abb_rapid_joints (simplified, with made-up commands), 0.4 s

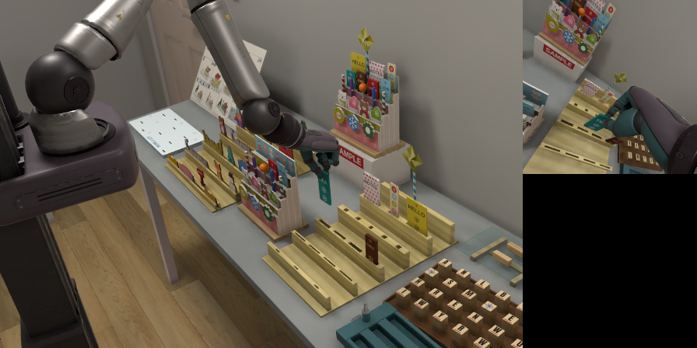R joints -26 64 -34 114 -27 -45 45, 546 2 227, 12 2 -99, 99 9 12, 0, tips 15 40 125, 16 54 126, 7 44 67, -10 41 59, -21 40 54. Torso joints 961. Base. Camera 81 -1037 917, 25 82 -51, 92 -36 -13
MoveAbsJ [-26.0,64.5,-33.9,114.2,-26.9,-44.5,45.3], v10, fine, tool0;
g_MoveTo 0.0;
Set_thumb [14.9,40.0,124.6];
Set_index [16.4,54.3,126.2];
Set_middle [6.7,44.0,66.7];
Set_ring [-9.6,41.2,59.5];
Set_little [-21.2,40.3,54.2];
Set_torso [960.6];
Set_base [0.0,0.0,0.0];

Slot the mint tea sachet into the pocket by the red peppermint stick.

MoveAbsJ [-43.4,53.1,-35.1,123.1,-16.1,-35.8,43.5], v300, fine, tool0;
Set_thumb [15.9,48.1,122.1];
Set_index [17.9,46.0,123.5];
Set_middle [6.7,44.0,66.6];
Set_ring [-9.7,40.9,59.8];
Set_little [-20.7,40.0,54.5];
Set_base [0.1,0.0,0.0];
